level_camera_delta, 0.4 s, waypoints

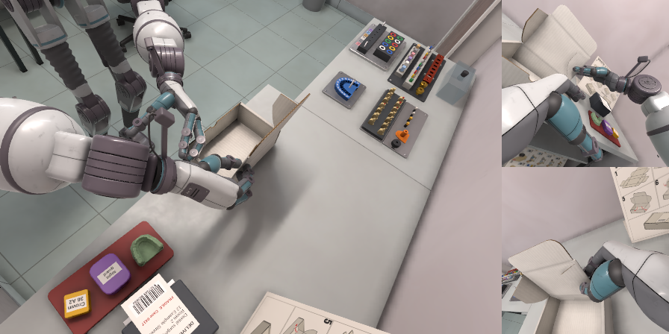R 70 526 314, 47 52 71, 74 20 -64, 1, tips 22 50 151, 30 70 153, 6 71 153. L -106 567 387, -37 18 -91, -92 7 39, 118, tips 22 12 152, 30 -123 156, 6 -128 154. Base. Camera 1498, 15 85 51, 98 -18 0

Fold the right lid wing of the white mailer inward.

R513504489500500500502t500499500i500502500m500501500 L501513499503500508499t500500500i501495498m489502501 B500500500
